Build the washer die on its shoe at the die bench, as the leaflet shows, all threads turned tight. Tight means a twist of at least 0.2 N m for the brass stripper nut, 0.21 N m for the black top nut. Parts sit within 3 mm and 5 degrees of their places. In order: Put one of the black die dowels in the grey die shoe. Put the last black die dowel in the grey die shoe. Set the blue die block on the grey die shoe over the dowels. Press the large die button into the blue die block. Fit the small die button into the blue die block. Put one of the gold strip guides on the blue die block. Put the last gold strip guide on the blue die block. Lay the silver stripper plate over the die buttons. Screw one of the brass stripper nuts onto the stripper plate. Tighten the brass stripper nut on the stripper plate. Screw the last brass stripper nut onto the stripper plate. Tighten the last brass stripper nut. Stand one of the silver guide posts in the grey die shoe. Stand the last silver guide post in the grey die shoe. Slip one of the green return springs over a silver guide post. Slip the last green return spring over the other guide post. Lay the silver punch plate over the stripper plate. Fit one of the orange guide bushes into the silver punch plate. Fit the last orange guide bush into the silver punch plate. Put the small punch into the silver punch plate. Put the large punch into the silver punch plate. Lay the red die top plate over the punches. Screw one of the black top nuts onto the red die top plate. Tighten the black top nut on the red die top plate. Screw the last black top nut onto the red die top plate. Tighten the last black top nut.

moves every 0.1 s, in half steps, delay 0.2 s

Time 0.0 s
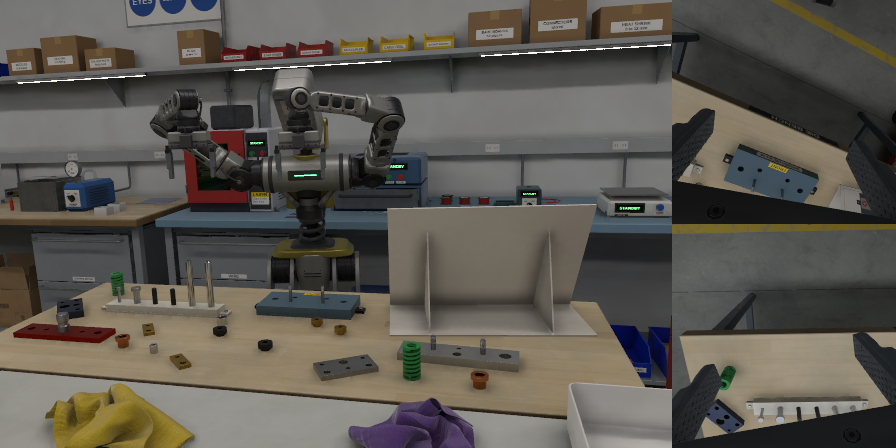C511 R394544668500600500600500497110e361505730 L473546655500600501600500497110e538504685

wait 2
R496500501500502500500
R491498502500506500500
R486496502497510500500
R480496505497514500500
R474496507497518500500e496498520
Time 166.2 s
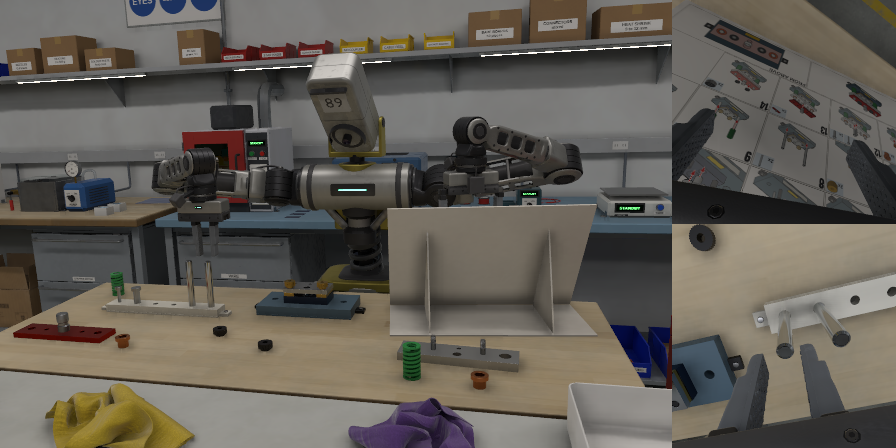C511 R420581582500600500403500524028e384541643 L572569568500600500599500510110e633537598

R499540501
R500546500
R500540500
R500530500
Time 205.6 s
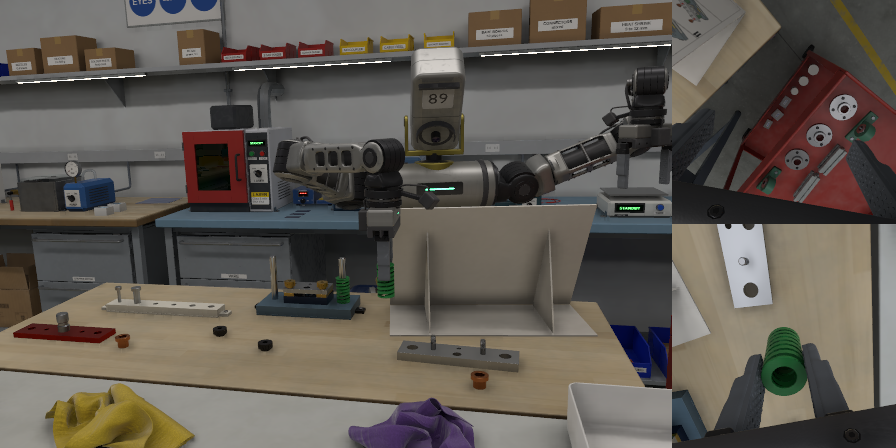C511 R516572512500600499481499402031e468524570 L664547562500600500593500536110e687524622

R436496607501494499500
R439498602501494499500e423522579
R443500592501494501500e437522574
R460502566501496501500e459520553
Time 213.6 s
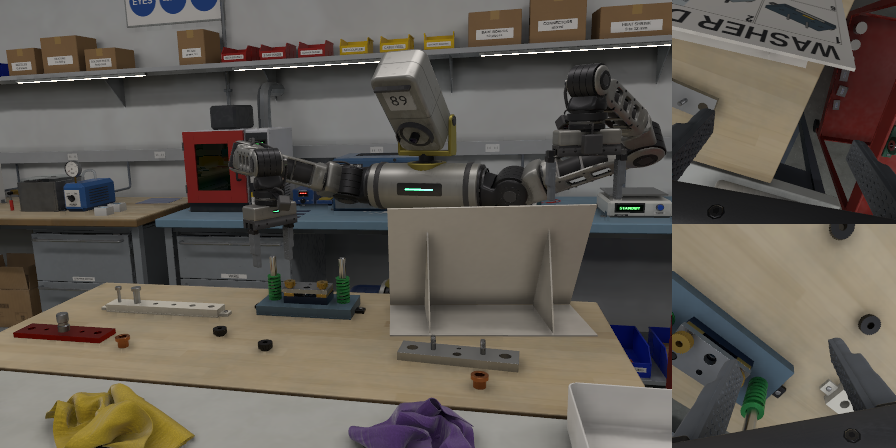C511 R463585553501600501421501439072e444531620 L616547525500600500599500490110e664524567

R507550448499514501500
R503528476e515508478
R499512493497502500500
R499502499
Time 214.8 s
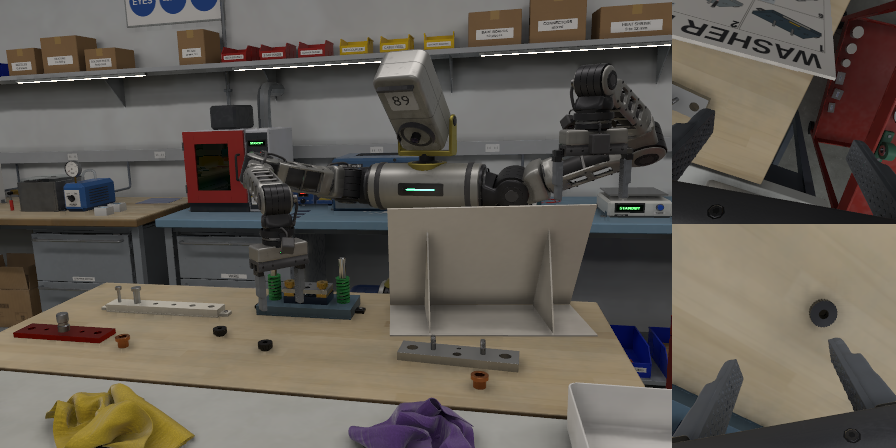C511 R471598532500600500417500445072e453535601 L624547529500600500600500496110e669525575

R503500500 L501500501 B497500563
B497500569
R503498500 B497500574
B497500576
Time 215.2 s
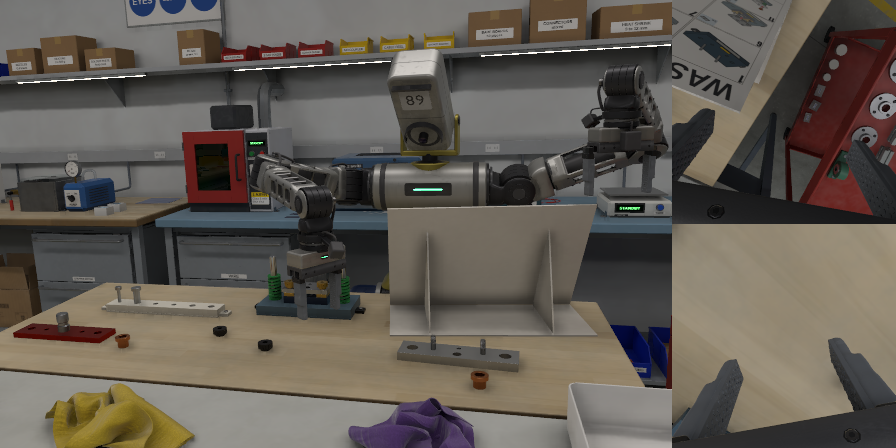C511 R495598518500600500429500430072e463535582 L645547544500600500599500515110e680525597

B496499576
B496499574
B497500570
B498500564
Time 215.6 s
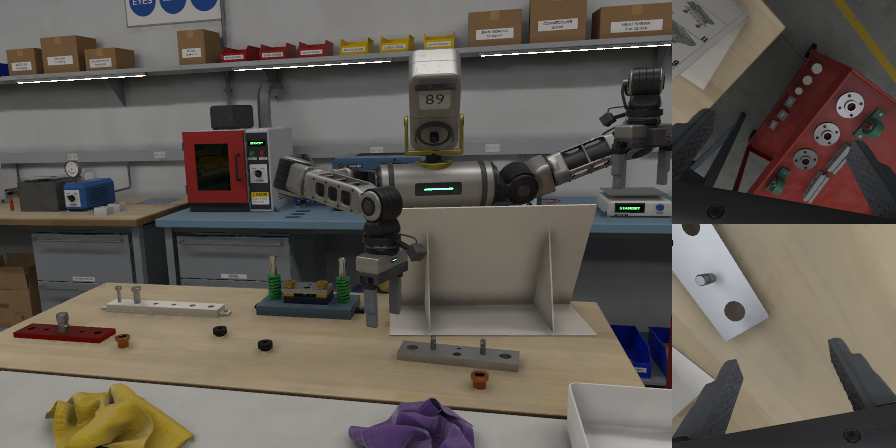C511 R526598507500600500447500415072e480535563 L666547567500600500593500538110e688525627

B498500557
R497500500 B498500548
B498500538
L500500497 B499500527
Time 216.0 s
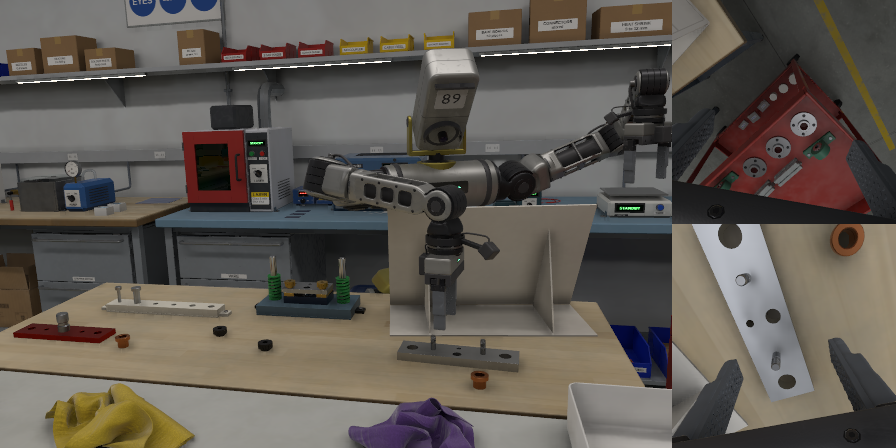C511 R551598504500600500463500407072e496535550 L678547588500600500584500553110e689525651

R499500499 B499500515
R496500498 L497500497
R497500500
hold
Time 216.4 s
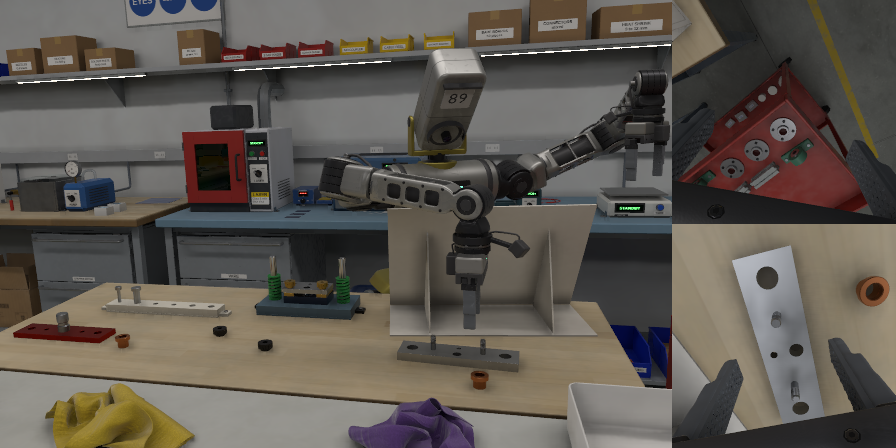C511 R558598504500600500468500405072e501535547 L681547594500600500581500558110e688525658

hold
hold
hold
R498516504
R498532507
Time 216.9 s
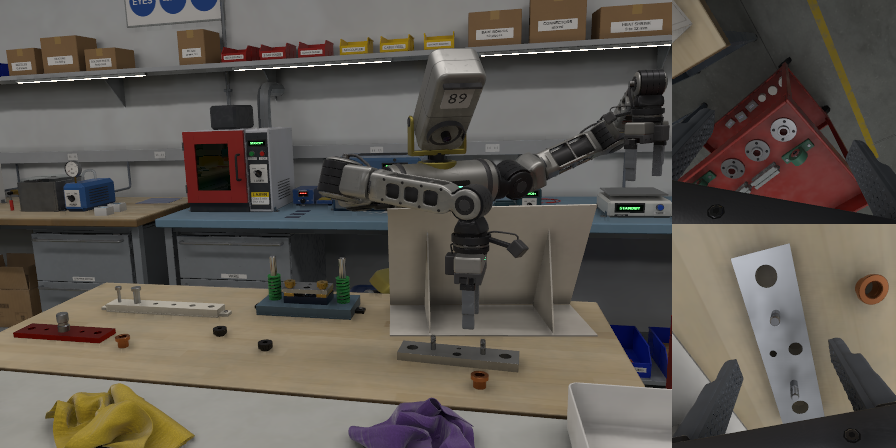C511 R558598504500600500468500405072e500535547 L680547594500600500582500558110e688525658

R500544506
R501548501
R500552500
R500552500
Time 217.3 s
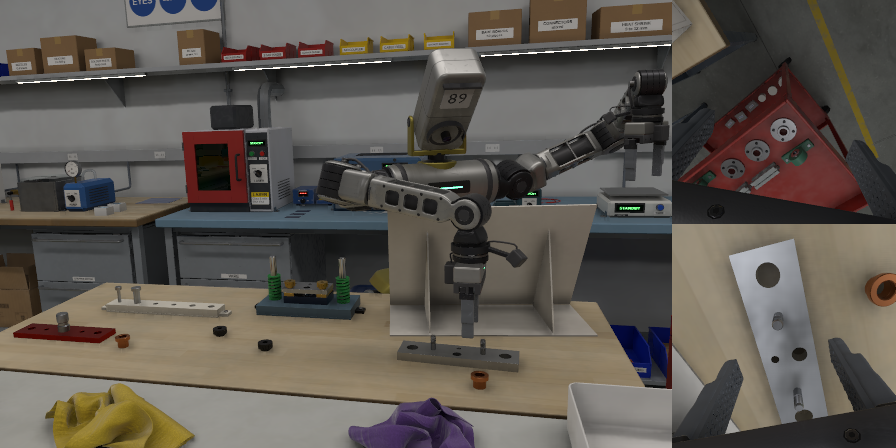C511 R558605505500600500468500405072e500539547 L680547594500600500582500558110e688525658

R500542500
R500530500
R500518500
R500510500500500500460
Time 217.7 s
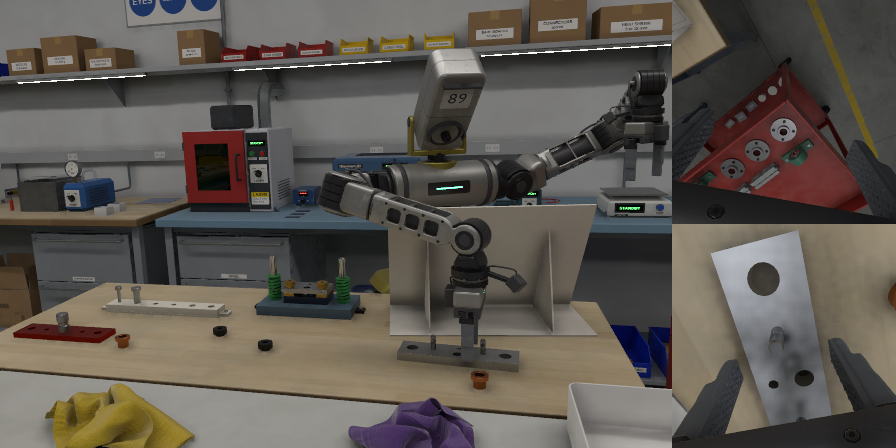C511 R558615505500600500468500405072e501544546 L680547594500600500582500558110e688525658

R500504500500500500460
R500500500500500500460
R500500500500500500490
R500500500500500500490
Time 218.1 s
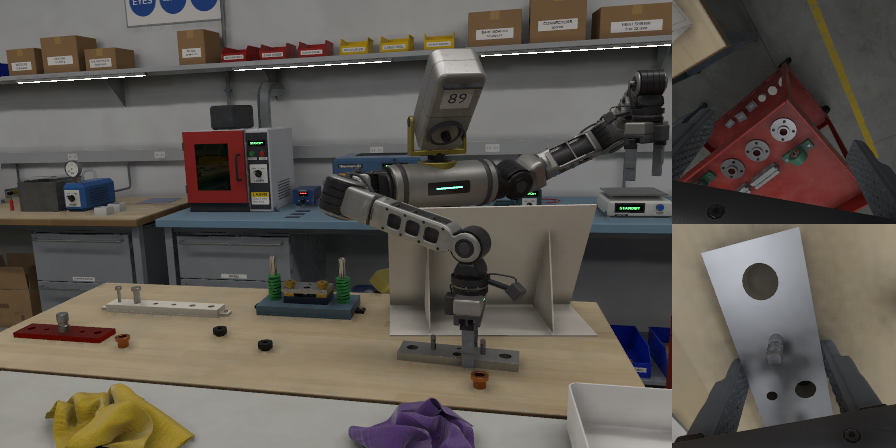C511 R558617505500600500468500405058e501544546 L680547594500600500582500558110e688525658

R500500500500500500490
R500498500
R500482500
R500462500
R500426500
R500398500
R500386500
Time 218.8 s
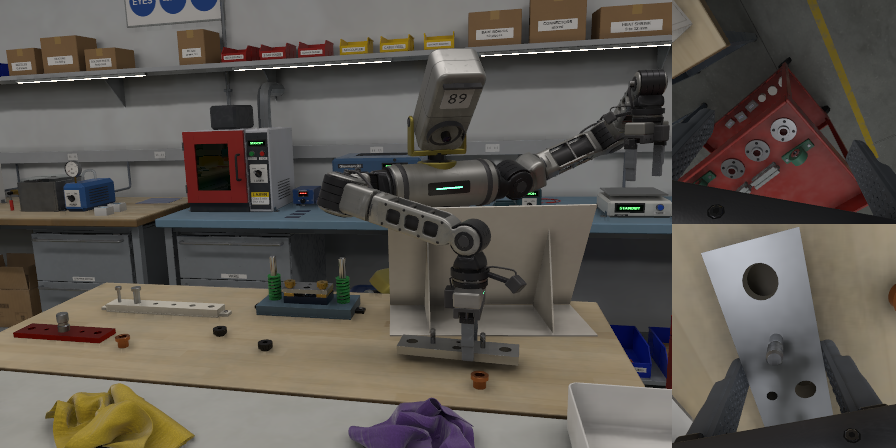C511 R558609505501600500468500405059e500541546 L680547594500600500582500558110e688525658

R500386500e505446512
R500386500e511448512
R504386502501498501500e515454513
R515388511501488501500e523454514
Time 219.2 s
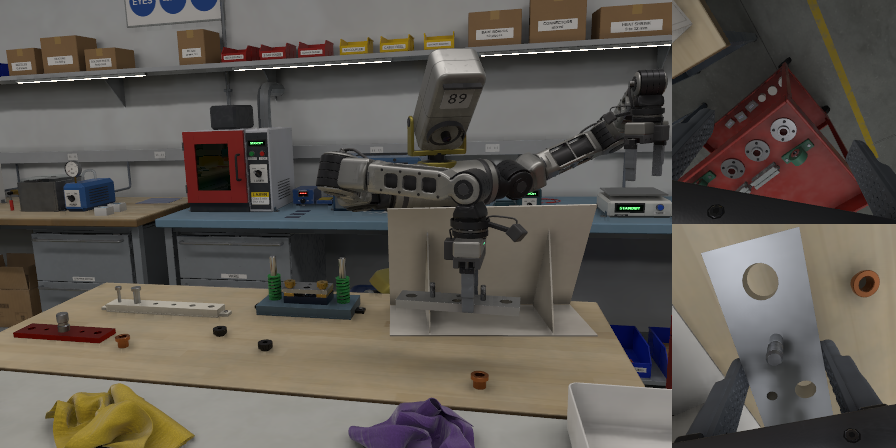C511 R558585505501600500468500405059e500530549 L680547594500600500582500558110e688525658

R529388523499474501500e530452516
R553388543499452501500e544454519
R576392563500430500500e564454520
R591408574500418500500e574460522
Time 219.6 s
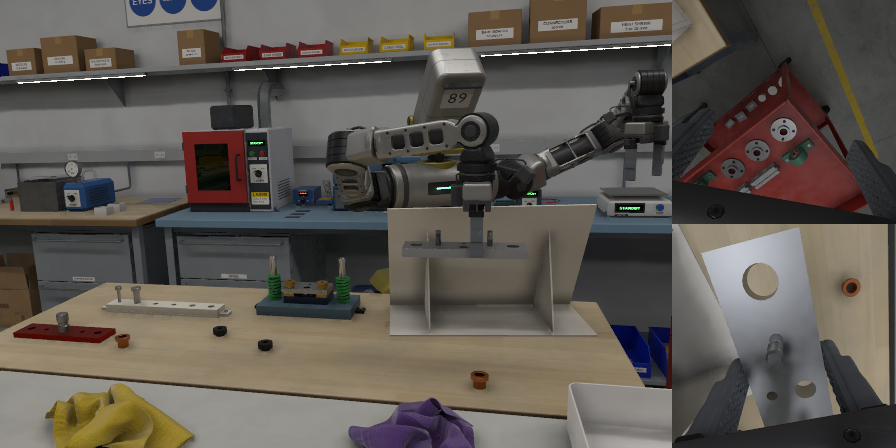C511 R564560510500600500488500401059e507520552 L680547594500600500582500558110e688524658

R593428575500416500500e578470523
R590458572500418500500e573484520
R582486566500426500500e563494516
R559502547500446500500e542500510
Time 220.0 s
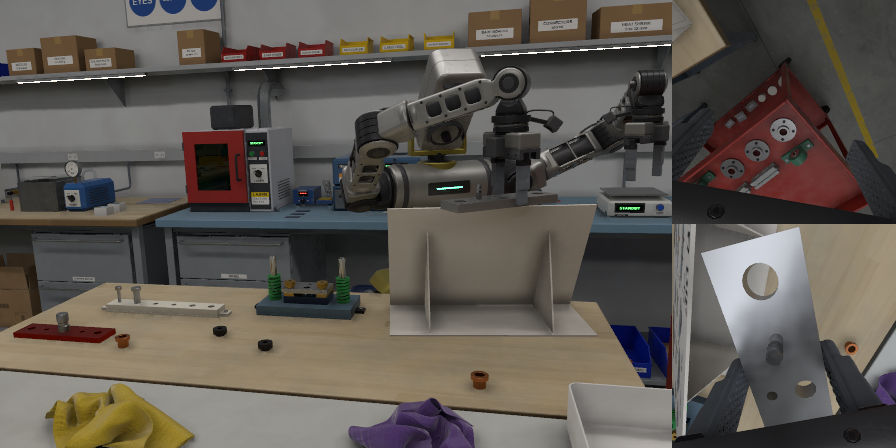C511 R585545525500600500550500413059e524513556 L680547594500600500582500558110e688525658

R533506527500468500500
R512504510500486500500
hold
hold
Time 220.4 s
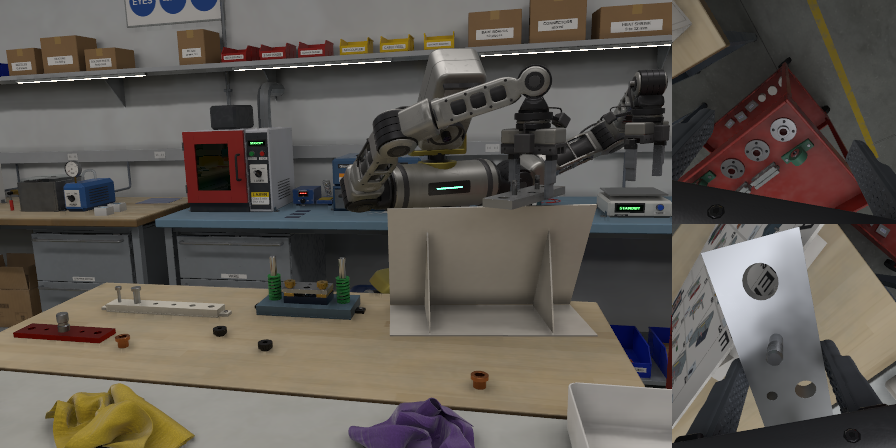C511 R594546532500600500572500431059e530514557 L680547594500600500582500558110e688524658

hold
B500500498
B500500491
B500500482
B500500472
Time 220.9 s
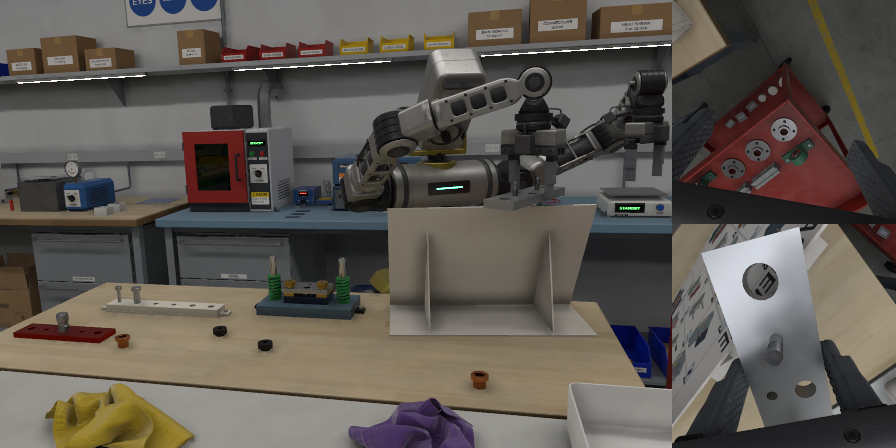C511 R593546532500600500571500430059e529514558 L680547593500600500582500557110e688525656

L499500499 B500500463
B500500455
R497496500 B500500448
B500500441
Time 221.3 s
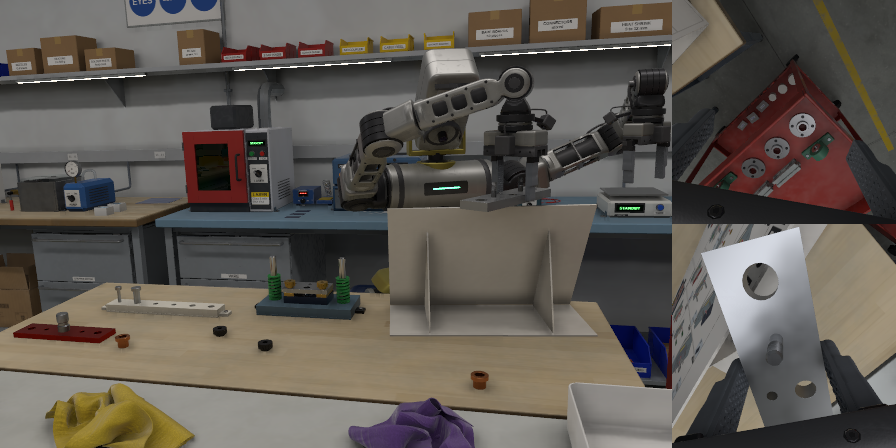C511 R580546529500600500563500423059e519514562 L673547580500600500588500548110e689524642

L497498500 B500500434
R499496501499502501500 B500500429
B500500426
L500500500 B500500423
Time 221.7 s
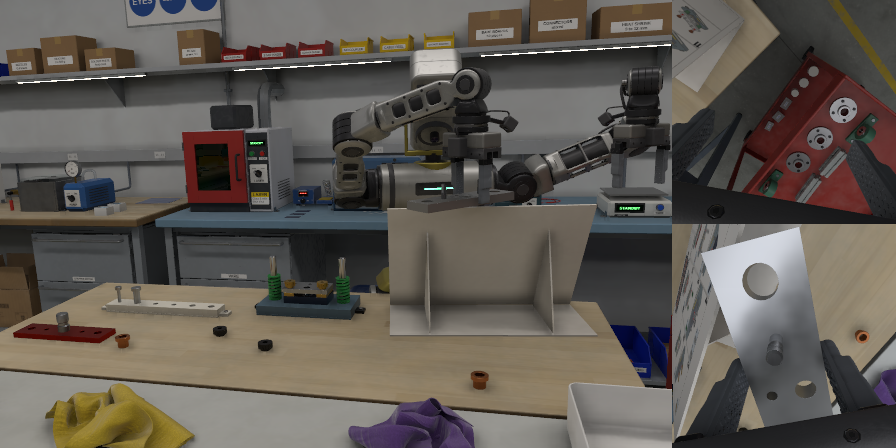C511 R556546528500600500546500411059e503514572 L657547559500600500596500529110e685524617

B500500421
B500500421
B500500421
B500500423
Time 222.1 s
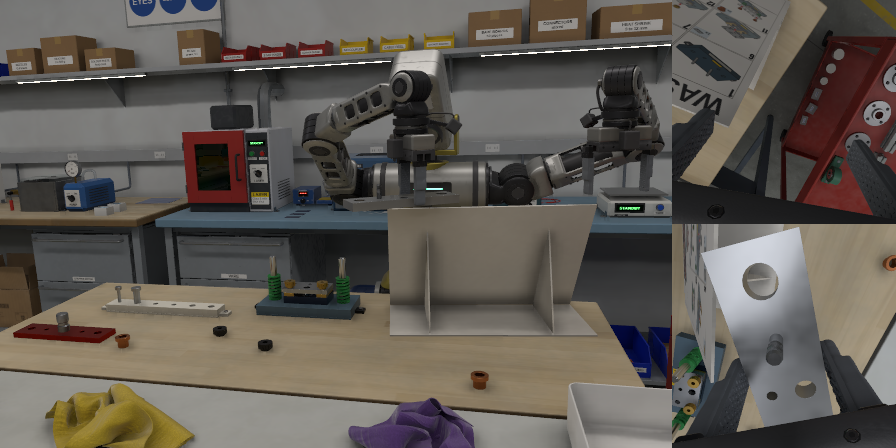C511 R528546533500600500523500403059e487514588 L634547539500600500600500506110e674524589

B500500426
B500500430
L501500501 B500500435
B500500441
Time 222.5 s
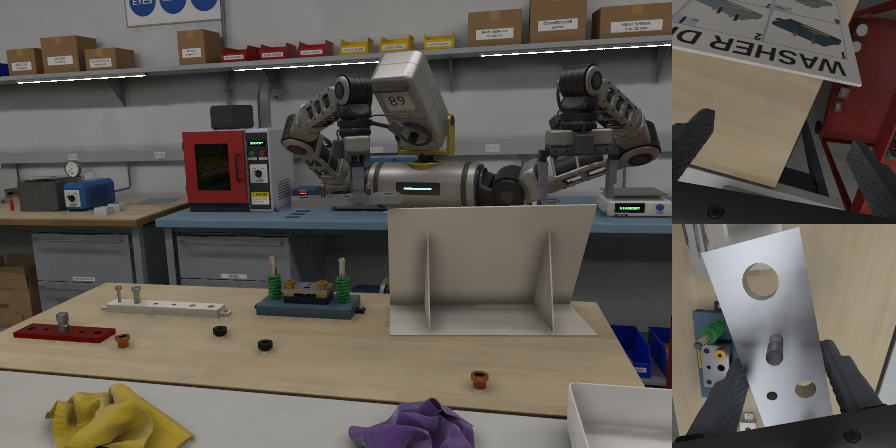C511 R503546544500600500500500400059e476514607 L607547525500600500599500483110e658524565

B500500448
B500500455
L503500500 B500500464
R503498500 B500500473
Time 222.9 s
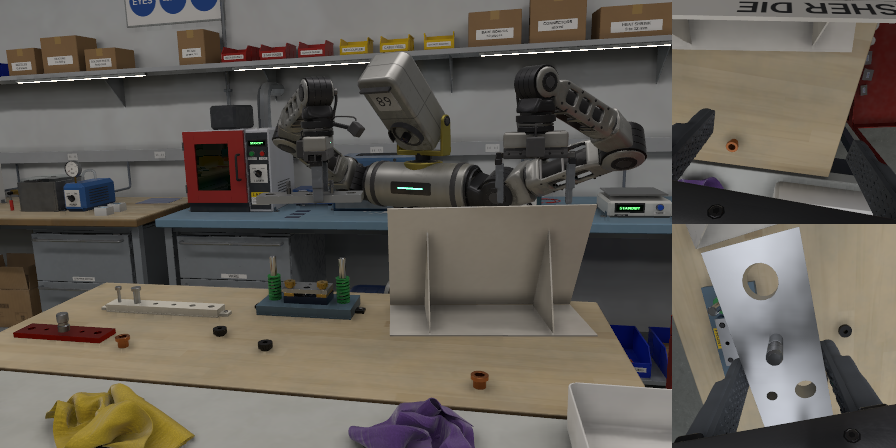C511 R487546555500600500484500401059e470514622 L587547520500600500594500467110e644524550

B500500482
R503496497501498501500 L504500502 B500500491
R501496499
hold
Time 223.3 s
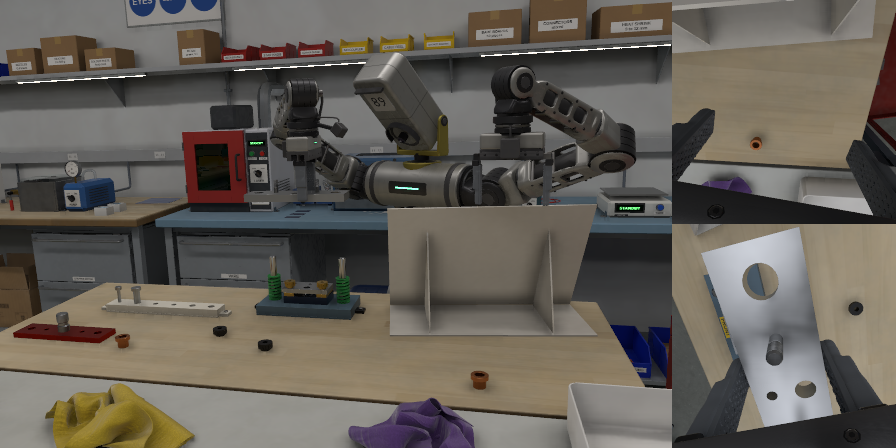C511 R482546560500600500479500402059e469514627 L579547518500600500592500461110e638524545

hold
hold
R499506501
R500522503
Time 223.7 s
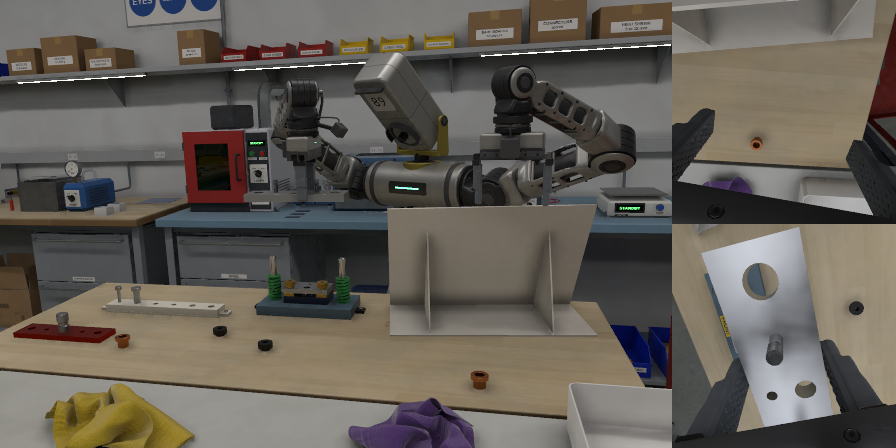C511 R482546559500600500479500402059e470514627 L580547518500600500592500461110e638525545

R495548507500502500500
R491568508
R490582509500504500500
R491586511
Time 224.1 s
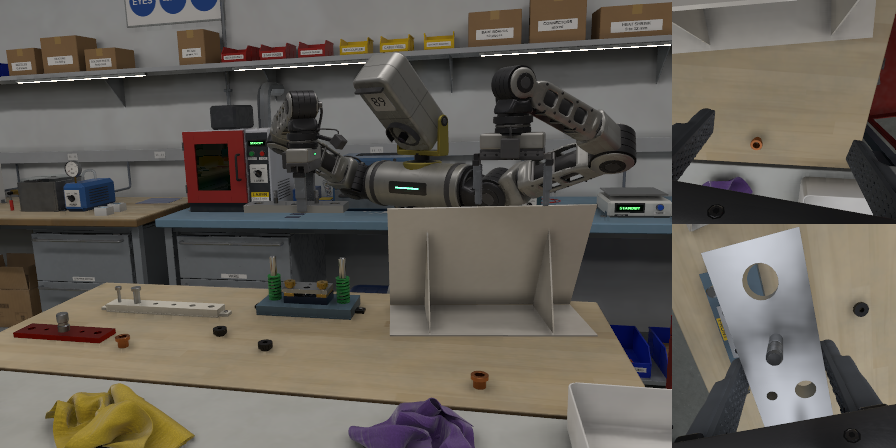C511 R481557561500600500478500402059e464518629 L580547518500600500592500461110e638525545

R491584511500504500500
R491576508
R494554505500502503500
R498532504
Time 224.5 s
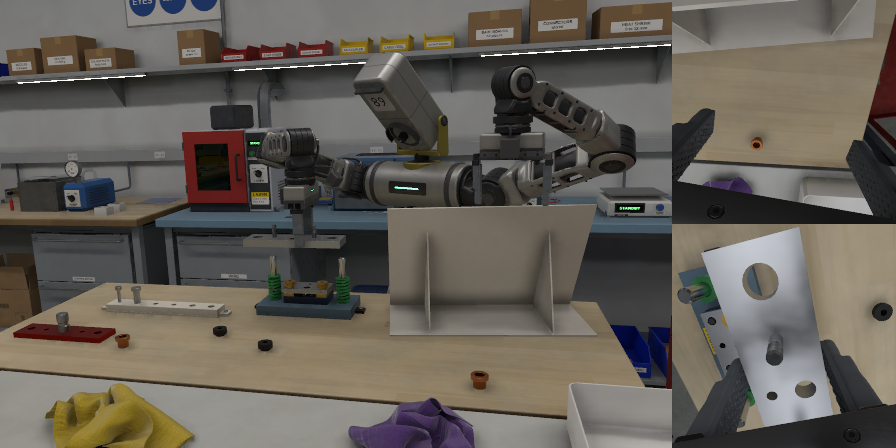C511 R479576563501600500475500403059e457526631 L580547518500600500592500461110e638525545

R500512503
R499500501500500500500
hold
hold
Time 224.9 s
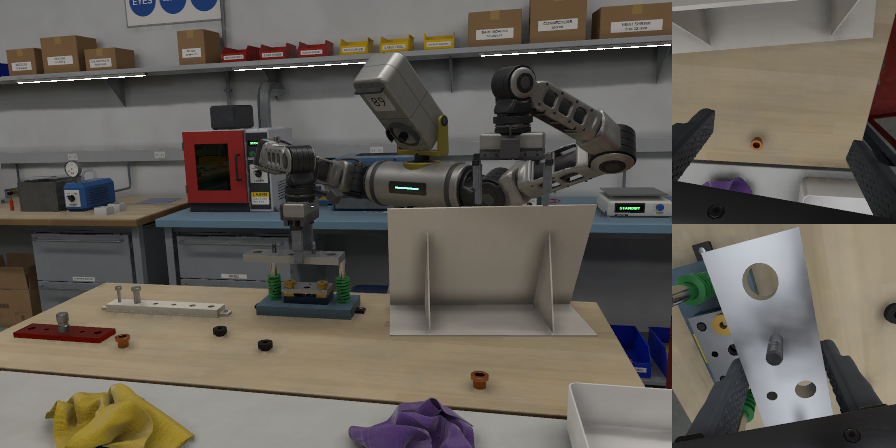C511 R478581563500600500475500403059e456528632 L580547518500600500592500461110e638525545

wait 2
R504490510
R507484523
R512484543e484482533
R517492563e478484541
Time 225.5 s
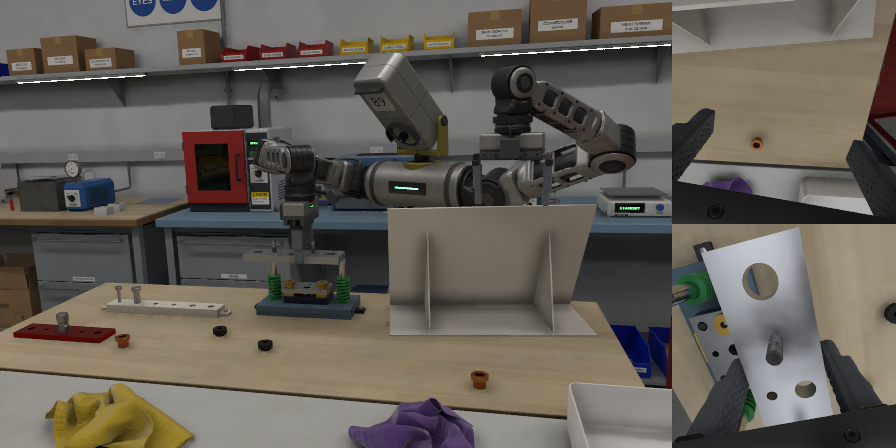C511 R479580564500600500475500403059e455528634 L580547518500600500592500461110e638525545

R519504572e474492548
R518512567e475498544
R515514549e484498530
R509510527
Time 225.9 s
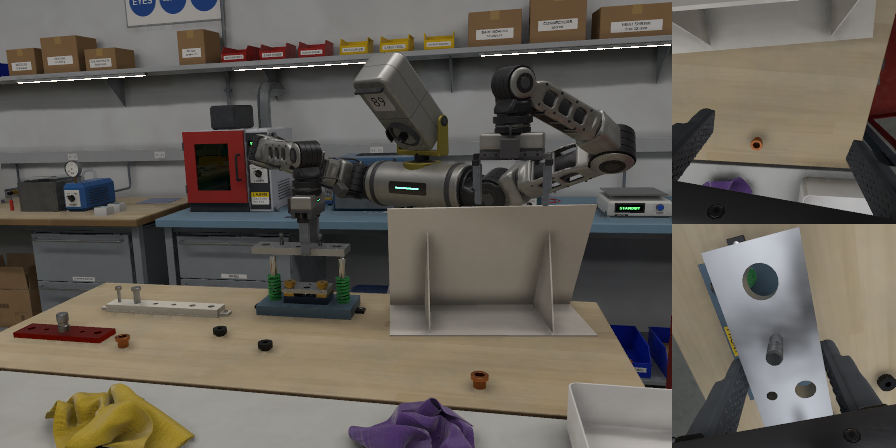C511 R483580578500600499475499403059e450526644 L580547519500600500592500461110e638525545

R504504513
hold
R500496500
hold
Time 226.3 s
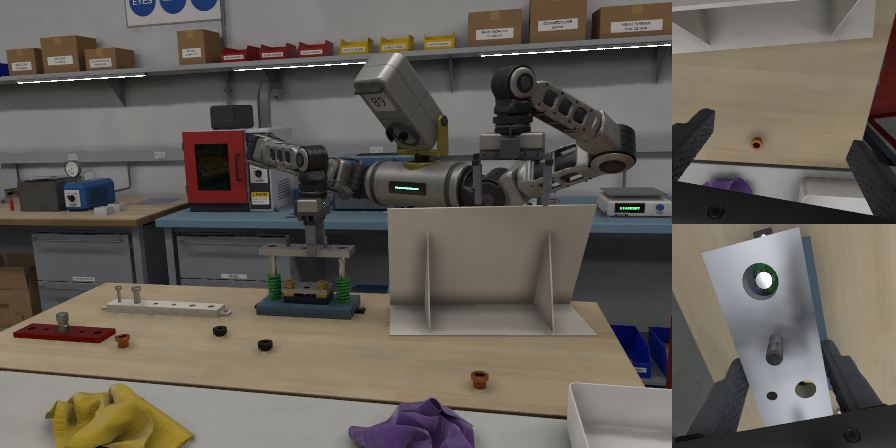C511 R485582583500600500475500403059e449526646 L580547518500600500592500461110e638525545

hold
R499500499
R499502499
R500504500
R500506500
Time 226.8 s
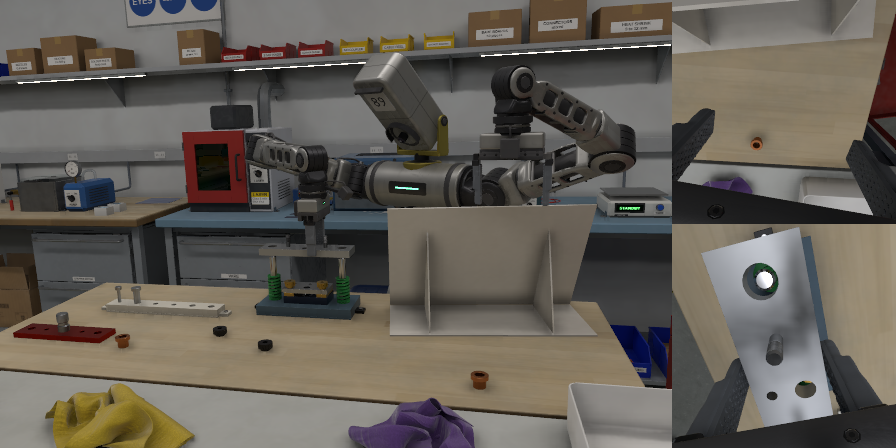C511 R484583583500600500475500403059e449526646 L580547518500600500592500461110e638525545

R500508500
R500508500
R500508500
R500508500
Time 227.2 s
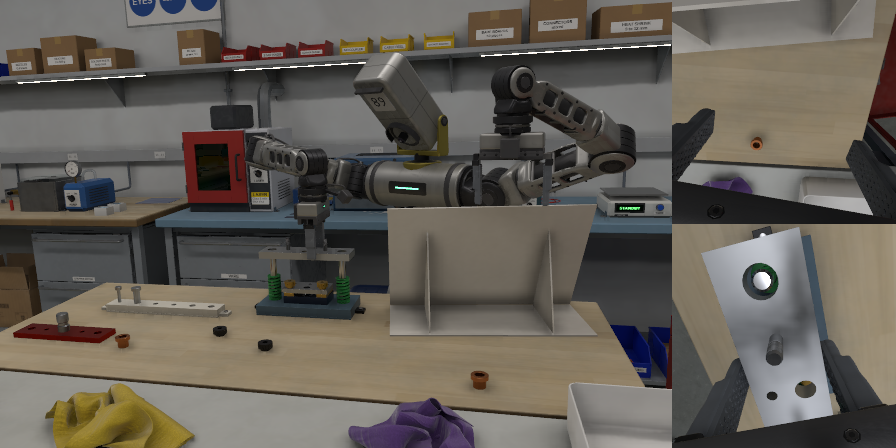C511 R484585583500600500475500403059e448527646 L580547518500600500592500461110e638525545

R501506501
R501506501
hold
hold
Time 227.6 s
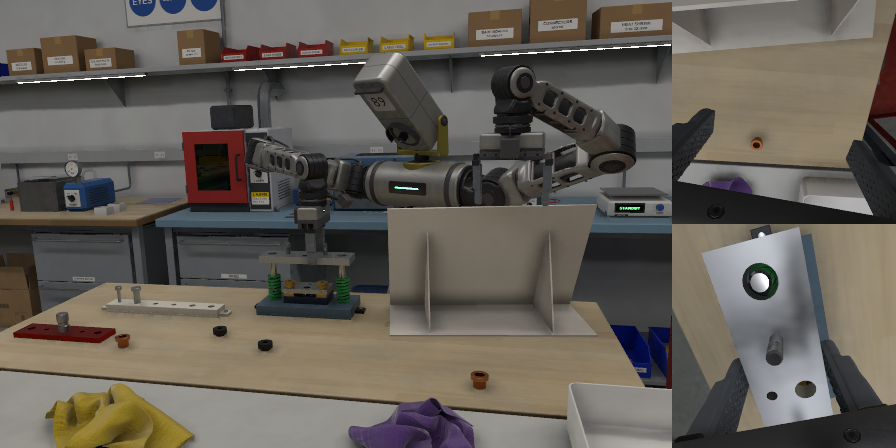C511 R484587583500600500475500403059e448528645 L580547518500600500592500461110e638525545

hold
R500504500
R500514500
R500528500
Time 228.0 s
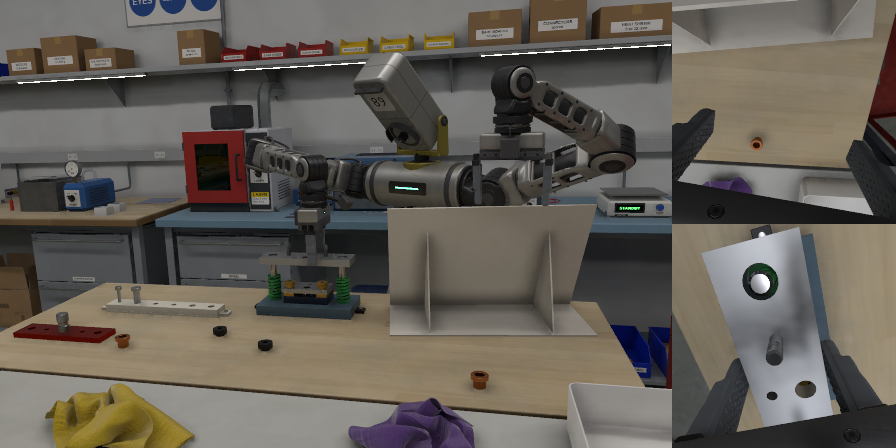C511 R484588583500600500475500403059e448529645 L580547519500600500592500461110e638525545

R499536501
R499530501
R500518500
hold
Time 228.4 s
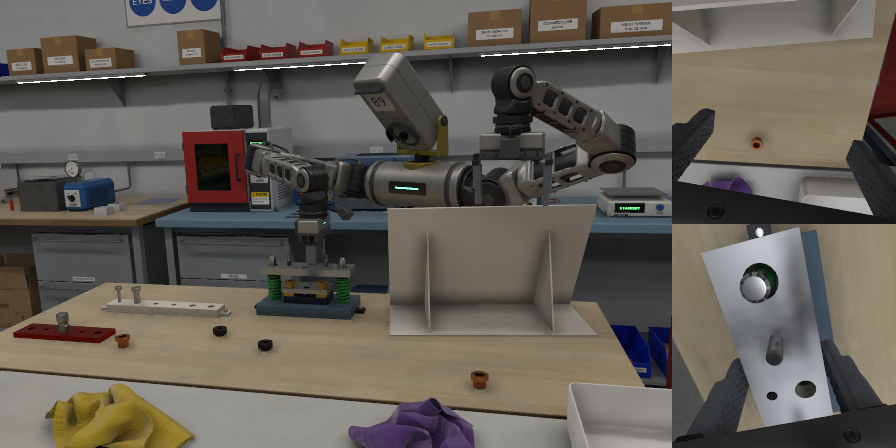C511 R484595583500600500475500403059e447532645 L580547518500600500592500461110e638525545

hold
R500496500
hold
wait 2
R500500500500500500510 L497512494500498500500
